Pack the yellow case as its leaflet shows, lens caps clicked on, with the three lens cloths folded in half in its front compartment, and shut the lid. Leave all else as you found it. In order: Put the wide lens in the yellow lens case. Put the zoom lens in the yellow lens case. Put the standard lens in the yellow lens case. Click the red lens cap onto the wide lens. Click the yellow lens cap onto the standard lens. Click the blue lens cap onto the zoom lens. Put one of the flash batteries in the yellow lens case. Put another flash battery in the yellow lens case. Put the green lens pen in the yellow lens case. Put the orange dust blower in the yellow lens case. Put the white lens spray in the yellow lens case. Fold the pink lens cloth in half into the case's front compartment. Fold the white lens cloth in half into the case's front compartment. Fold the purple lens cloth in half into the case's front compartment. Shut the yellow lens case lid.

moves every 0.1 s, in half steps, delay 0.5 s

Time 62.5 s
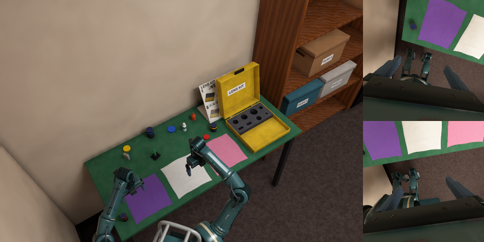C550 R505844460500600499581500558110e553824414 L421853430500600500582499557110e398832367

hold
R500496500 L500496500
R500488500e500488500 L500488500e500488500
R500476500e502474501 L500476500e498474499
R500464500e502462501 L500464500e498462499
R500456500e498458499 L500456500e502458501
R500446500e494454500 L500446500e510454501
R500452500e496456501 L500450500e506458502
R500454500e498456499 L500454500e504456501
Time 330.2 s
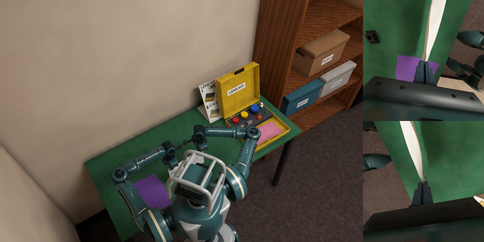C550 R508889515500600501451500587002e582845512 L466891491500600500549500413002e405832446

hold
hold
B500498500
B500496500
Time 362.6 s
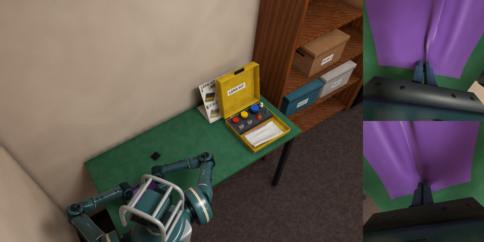C550 R444937480500600500451500587003e517867487 L401937455500600500549500413006e349854408

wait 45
R502504501 L501504496
R502500501 L501500498
R502492501 L501492498
R500484500 L501484498500500500495
R500474500 L500476500
R500470500 L499470502
R500462500 L499462502
R498454499 L499454502
R498448499 L500448500
R500446500 L500448500
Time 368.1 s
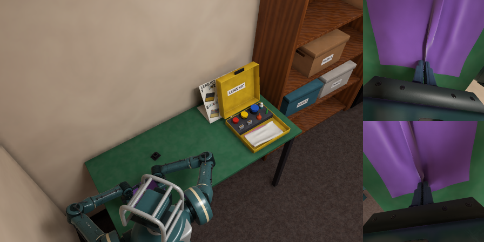C550 R444935480500600499451501587003e517866487 L401935455501600500549500413004e349853408

R500446500 L502446501
R500446500 L500446500e496466494
R502446501 L502446501e497464495
R504448499e505472504 L504448501
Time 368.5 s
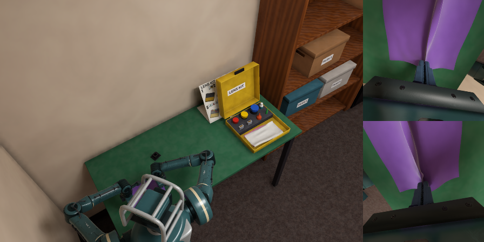C550 R444927480500600500451500587003e518863488 L401927455501600500549500413002e348849407

R510450501 L509450503
R515450505 L517450506
R525456506 L525456506
R531458508 L533458509
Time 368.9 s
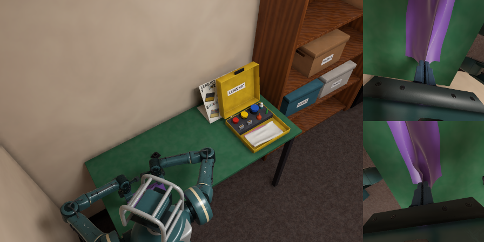C550 R444915480500600500451500587003e518857489 L401915455501600500549500413002e347842406

R535462509 L537462510
R539468511 L538466513
R544472515 L542474514
R546478515 L545478517
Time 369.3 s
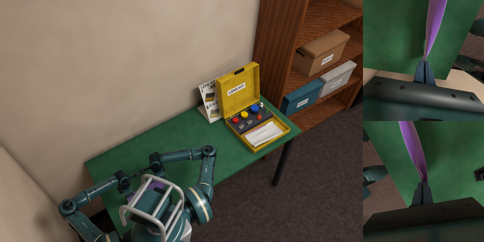C550 R446904480500600500451500587003e520852489 L403904456500600500549500413002e347836406

R544484515500500500500 L545484517
R540486513 L539488515
R526490511 L526492511
R515494507 L515496505
